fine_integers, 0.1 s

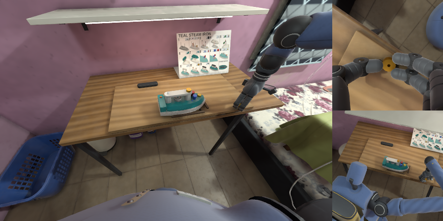R 596 -405 23, 0 -1 -100, -72 70 -1, 14, tips 0 -20 159, 15 17 161, -15 17 160. Base. Head 3 48. Camera 133 -3 479, 67 3 -74, 5 -100 -1
59561,-40453,2320,12207,-28924,114,1434,0,-1981,15866,1517,1719,16058,-1517,1686,16010,0,0,0,455,8366

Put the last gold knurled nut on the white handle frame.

59564,-40457,2304,12206,-28923,109,1431,0,-1990,15817,1517,1624,16008,-1517,1694,15911,4,5,-2,455,8356
